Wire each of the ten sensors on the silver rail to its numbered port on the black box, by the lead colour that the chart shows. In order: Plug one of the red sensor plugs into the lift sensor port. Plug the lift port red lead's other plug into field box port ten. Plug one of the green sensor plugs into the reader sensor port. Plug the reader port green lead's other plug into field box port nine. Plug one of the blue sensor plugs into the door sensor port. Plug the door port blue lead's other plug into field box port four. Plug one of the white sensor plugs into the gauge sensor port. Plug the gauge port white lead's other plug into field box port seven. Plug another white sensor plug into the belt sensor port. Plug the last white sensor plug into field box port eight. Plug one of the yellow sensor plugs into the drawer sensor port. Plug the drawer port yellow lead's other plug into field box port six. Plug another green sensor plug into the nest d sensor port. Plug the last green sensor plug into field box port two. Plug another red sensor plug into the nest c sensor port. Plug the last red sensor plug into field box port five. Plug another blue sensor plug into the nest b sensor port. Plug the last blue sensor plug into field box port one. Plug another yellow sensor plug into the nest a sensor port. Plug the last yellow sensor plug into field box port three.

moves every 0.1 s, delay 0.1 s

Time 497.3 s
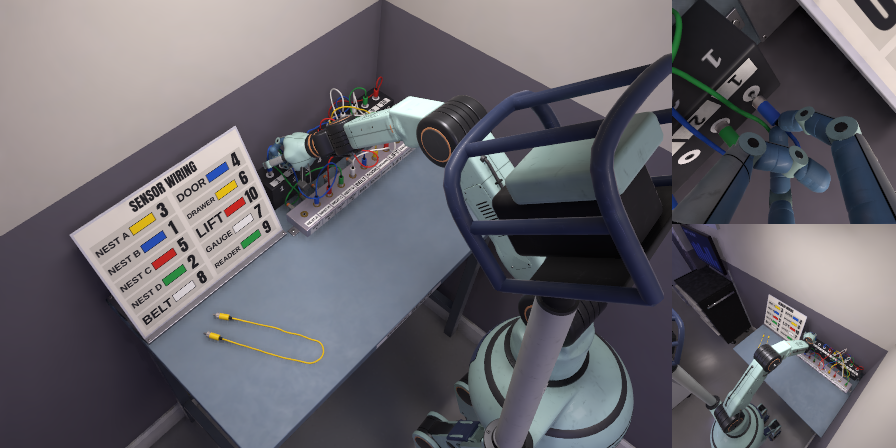C554 R458782502424560524441420515013t500528600i508499642m492499642e552691436

hold
hold
hold
R500502500
R500504500
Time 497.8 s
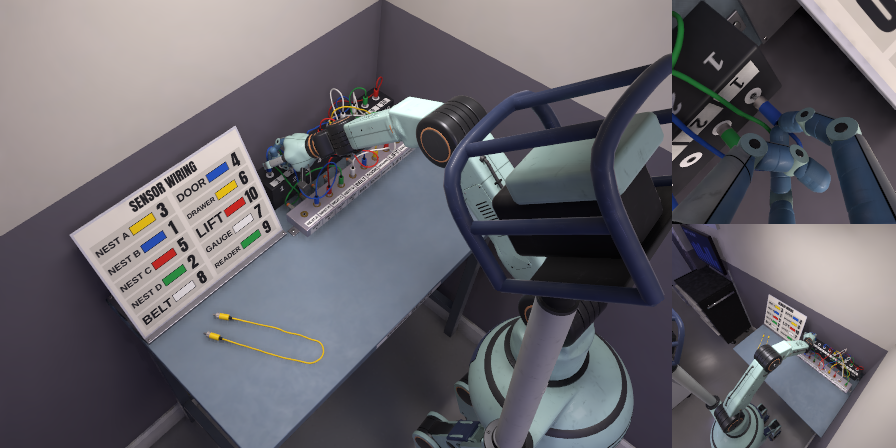C554 R458782502424560523442420515012t500528600i507499641m493499641e552692437

R501506499
R501507499
R500508500
R500509500
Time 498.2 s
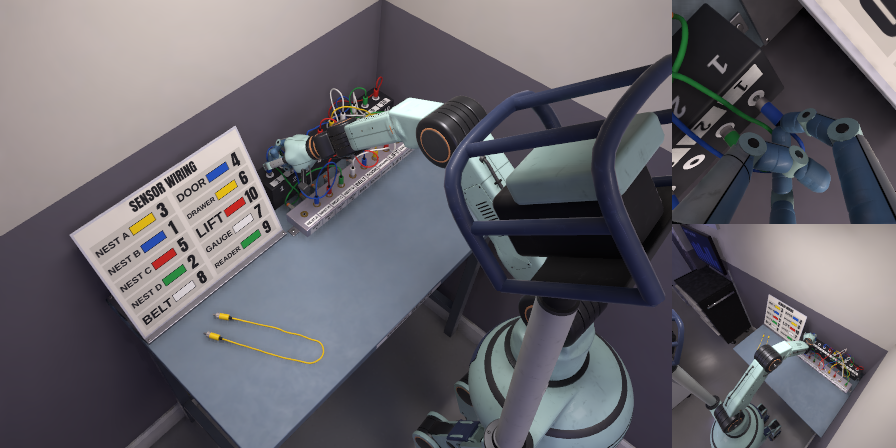C554 R458783502424560523442420515012t500528600i507501642m493501641e552692437

R500510500
R500511500
R500512500
R500513499i486491490m514492491
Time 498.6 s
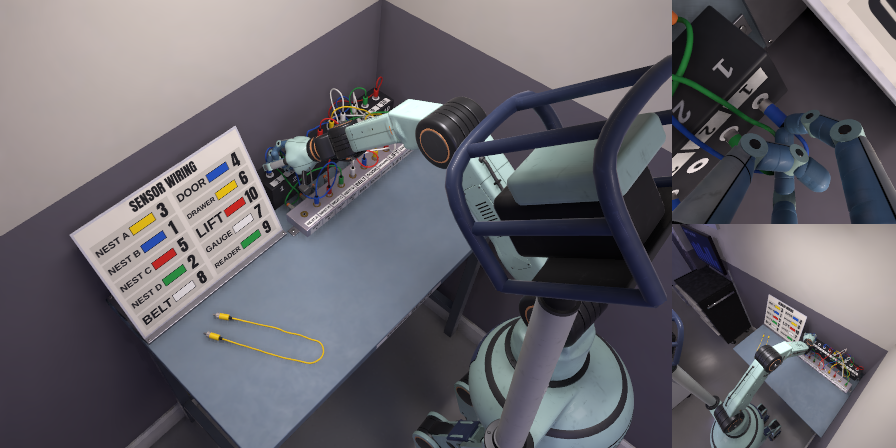C554 R458785502423560523442420515015t500528600i507506643m493505642e552693437

R500514500i486491490m514492491
R500515500t500500501
R500516500
R499517499t500500502
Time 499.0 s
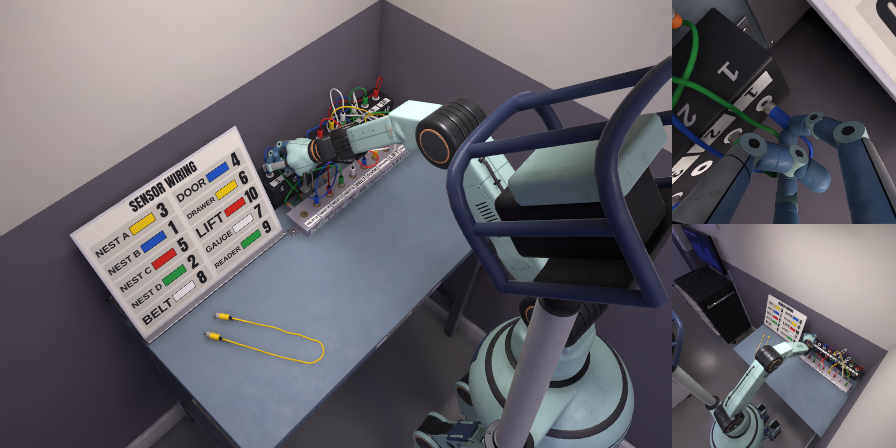C554 R459786502423559524443419515019t500528600i508509643m492509643e552693438

R499516499
hold
hold
hold
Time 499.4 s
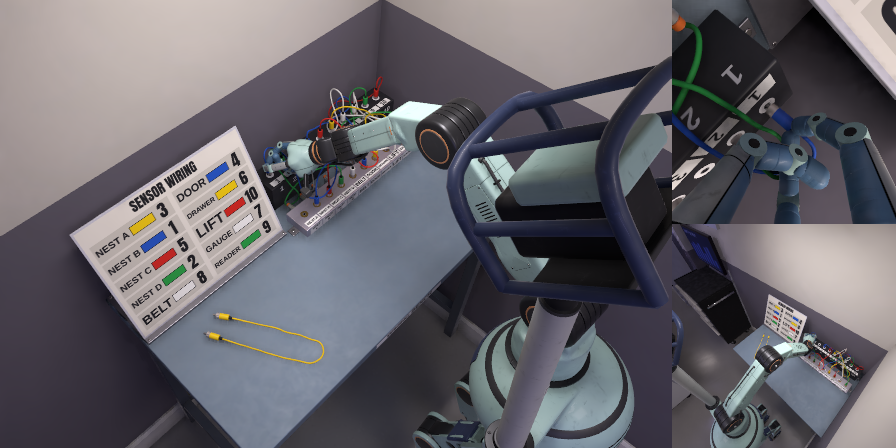C554 R459787502422558524443419514022t500528602i508512644m492512644e552694438

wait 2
R498511500
R497506500
R497500500
R497496500
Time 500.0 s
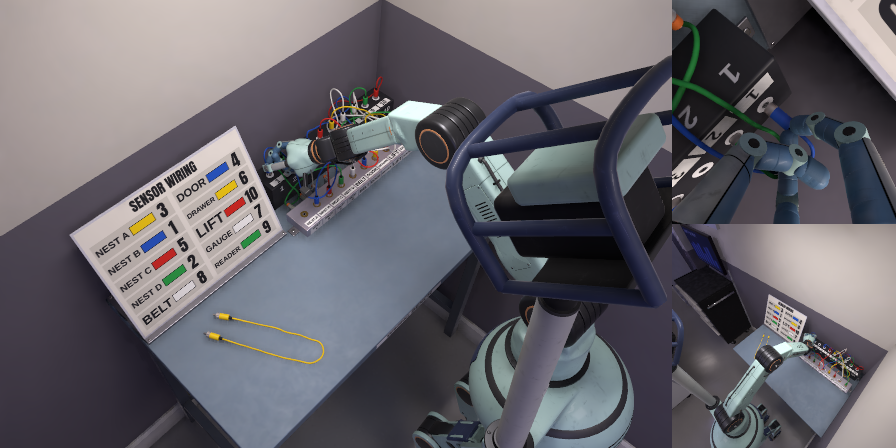C554 R459786502423559524443419515019t500528602i508509643m492509643e552694438

R497495500
R498496500
Ri486496491m514496492
Rt500500498m514498492
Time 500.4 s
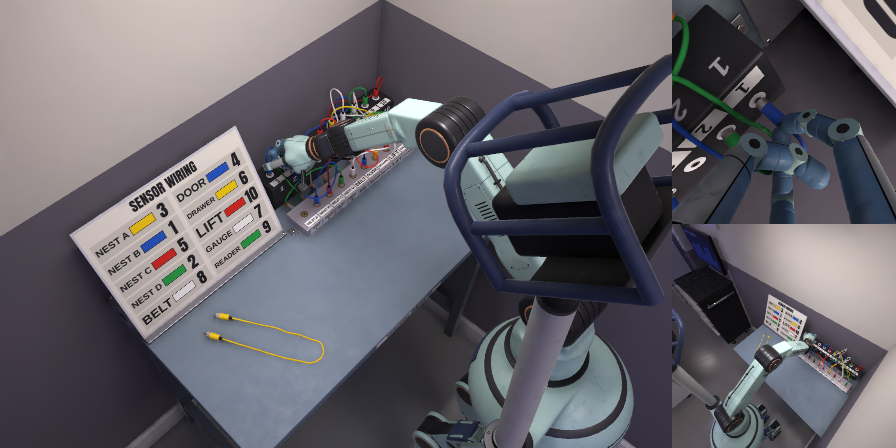C554 R458784502424560523442420515012t500528602i507501642m493501642e552692437

Rm514499492
hold
R500500500
R500498500
R500495500
R500493500
